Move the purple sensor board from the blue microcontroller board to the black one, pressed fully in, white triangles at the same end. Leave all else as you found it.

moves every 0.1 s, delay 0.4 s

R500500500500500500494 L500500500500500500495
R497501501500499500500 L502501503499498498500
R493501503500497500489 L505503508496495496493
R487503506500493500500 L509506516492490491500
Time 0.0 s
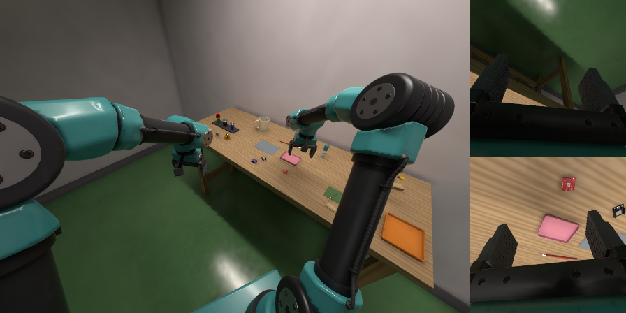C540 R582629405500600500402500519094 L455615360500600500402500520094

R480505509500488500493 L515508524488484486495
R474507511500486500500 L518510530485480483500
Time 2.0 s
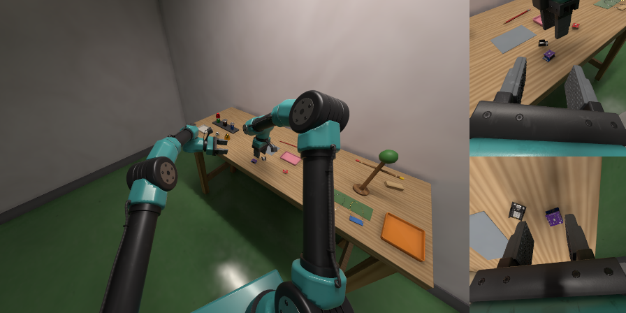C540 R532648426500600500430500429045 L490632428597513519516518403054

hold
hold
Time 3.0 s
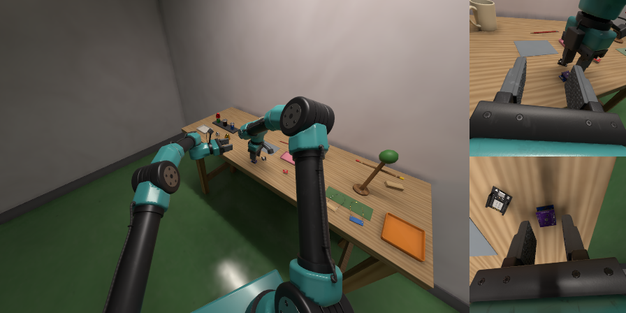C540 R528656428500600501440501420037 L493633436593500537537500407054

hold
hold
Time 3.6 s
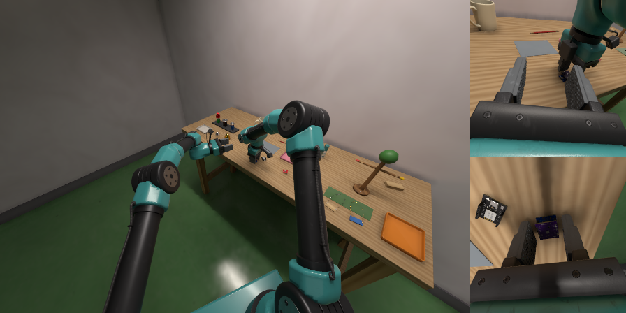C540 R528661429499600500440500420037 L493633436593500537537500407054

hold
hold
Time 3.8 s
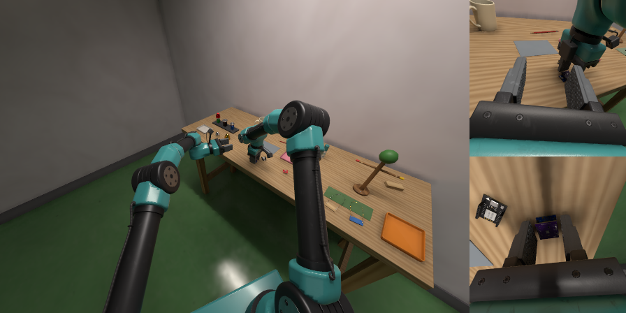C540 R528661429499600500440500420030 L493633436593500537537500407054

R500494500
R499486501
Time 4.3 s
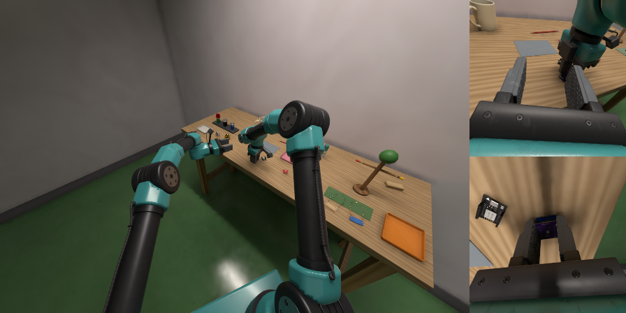C540 R528661429499600500440500420025 L493633436593500537537500407054

R480466512500477499500
R476468513500472499500
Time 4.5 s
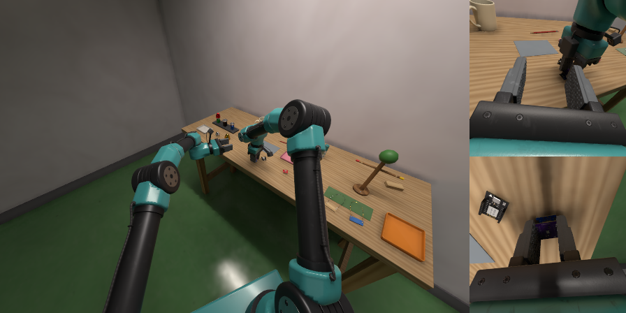C540 R528658429499600501440500420025 L493633436593500537537500407054

R474470513500470500500
R471472513500470500500
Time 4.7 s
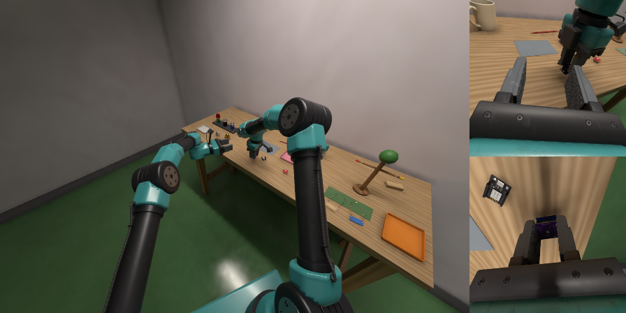C540 R525649431499600501447500415025 L493633436593500537537500407054

R469476512500470500500
R470481509500470500500
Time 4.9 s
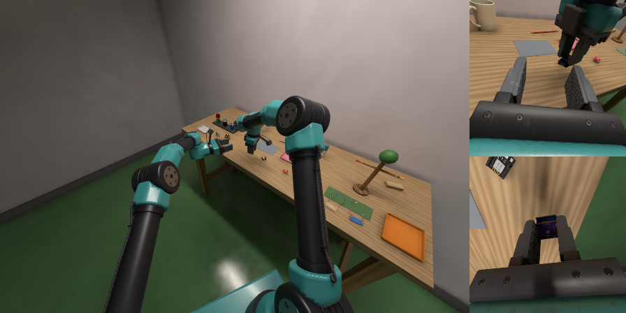C540 R522643433500600501460500408025 L493633436593500537537500407054

R475487505500473500500
R481493501500480500500
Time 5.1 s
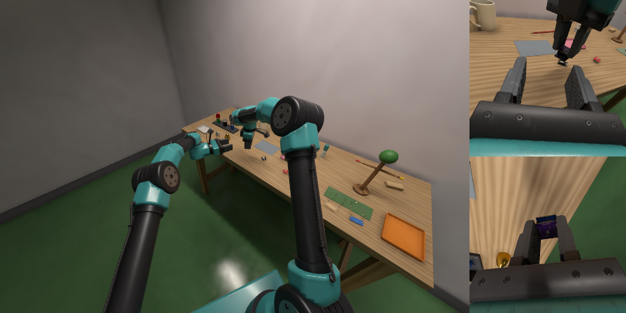C540 R516636435500600500482500402025 L493633436593500537537500407054

R489497499500487500500
R495500499
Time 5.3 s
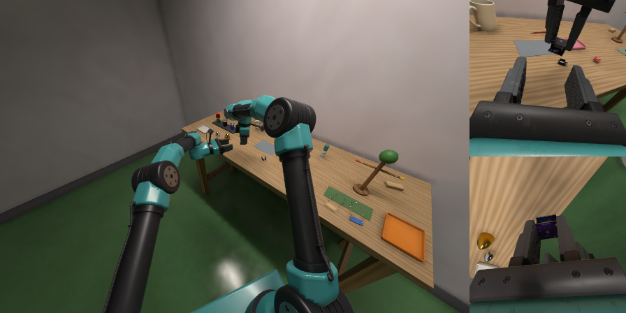C540 R508630439500600500510500401025 L493633436593500537537500407054

hold
R500500500500500500500
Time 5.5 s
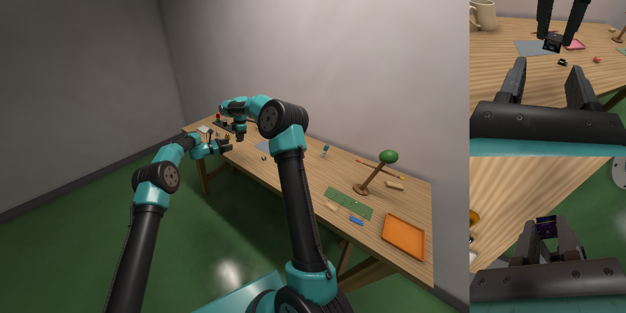C540 R502627439500600500529500404025 L493633436593500537537500407054

hold
L501500500500500500492
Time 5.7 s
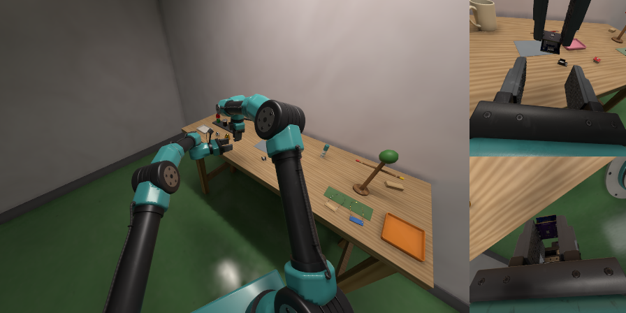C540 R501627439500600500537500407025 L493633436593500537537500407054

L506499502
L512499505500500499485
L520500509
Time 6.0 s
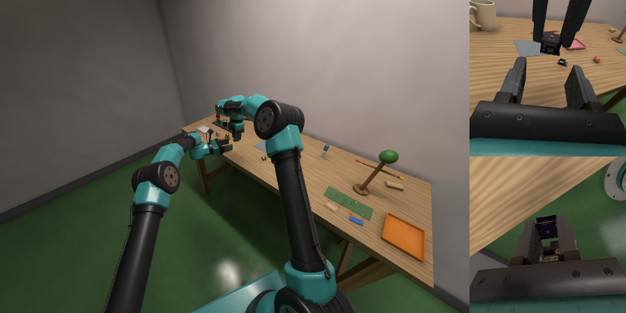C540 R500627439500600500537500407025 L493633436593500537537500407054

L525500510
L521500508
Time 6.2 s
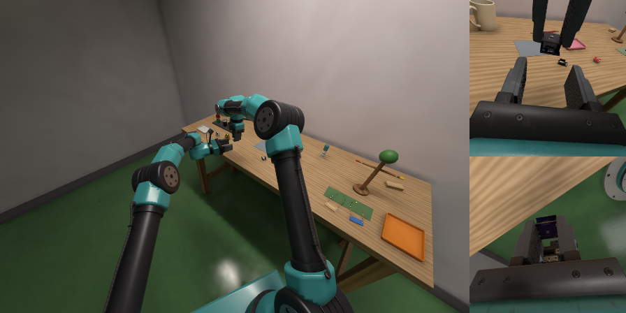C540 R500627439500600500537500407025 L494633436593500537537500407046

L513500505501500499500
hold
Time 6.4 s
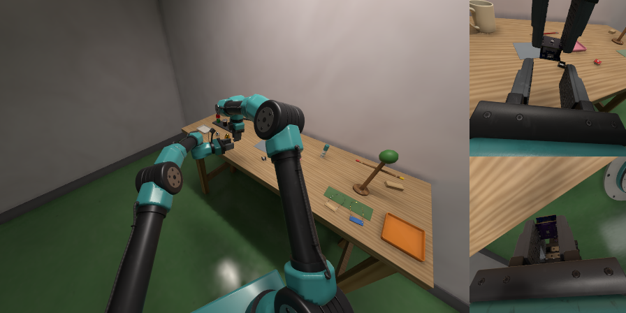C540 R501627439500600500537500407025 L498633438593499537537499407038

L501500501500500500500
hold
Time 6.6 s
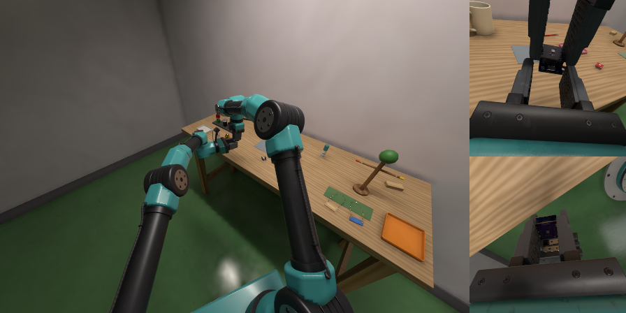C540 R500627439500600500537500407025 L503633440593499537537500407038

L500500500500500500463
hold
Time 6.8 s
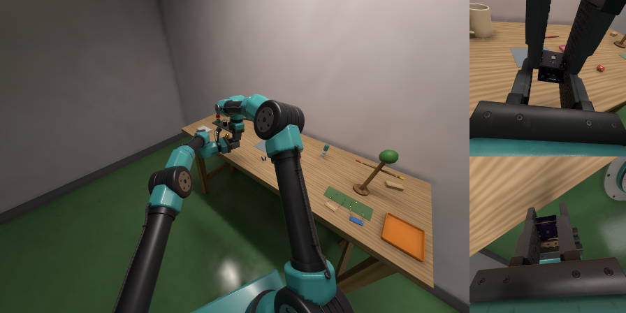C540 R500627439500600500537500407025 L504633440593498537537500407038

L500500500
hold
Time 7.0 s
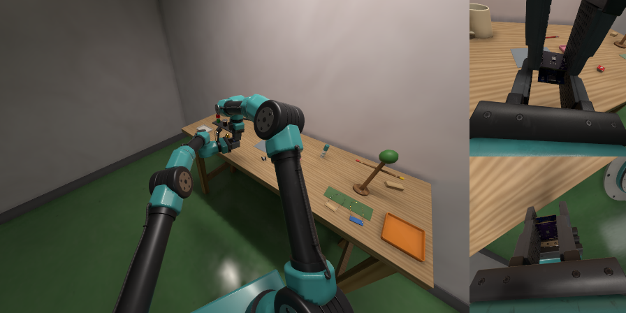C540 R501627439500600500537500407025 L504633440593499537537500407038

hold
hold
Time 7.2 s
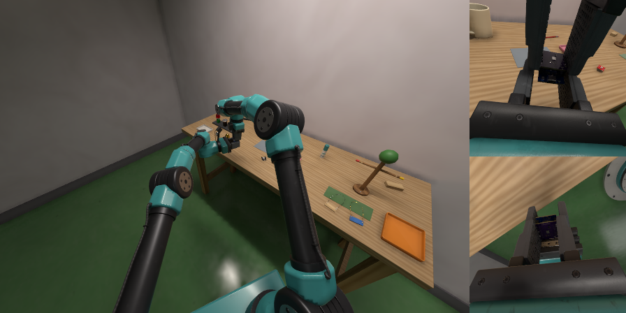C540 R501627439500600500537500407025 L504633440593498537537500407026

hold
hold
